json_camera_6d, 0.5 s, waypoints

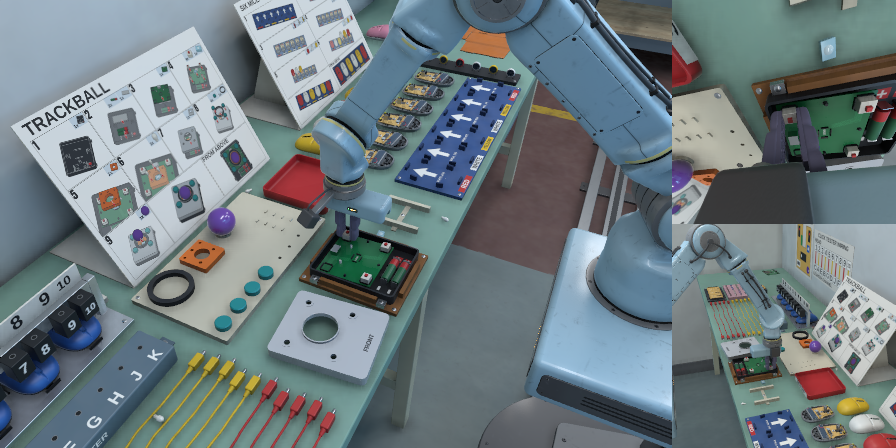R 14 10 984, 0 76 65, 90 28 -34, 13. Camera 680, 0 -76 -65
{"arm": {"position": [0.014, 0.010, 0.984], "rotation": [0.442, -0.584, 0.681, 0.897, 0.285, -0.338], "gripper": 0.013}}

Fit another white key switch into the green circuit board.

{"arm": {"position": [0.014, 0.010, 0.984], "rotation": [0.443, -0.583, 0.681, 0.897, 0.285, -0.339], "gripper": 0.028}}
